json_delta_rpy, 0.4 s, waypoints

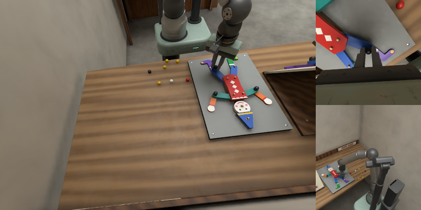R 421 122 53, 0 0 -100, -65 -76 0, 15. Camera 853 -127 517, -51 -3 -86, 10 99 -9

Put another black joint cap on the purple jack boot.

{"arm": {"position": {"x": 0.0, "y": 0.0, "z": -6.0}, "rotation": {"roll": -0.1, "pitch": -0.1, "yaw": 0.0}, "grip": 0.00}}
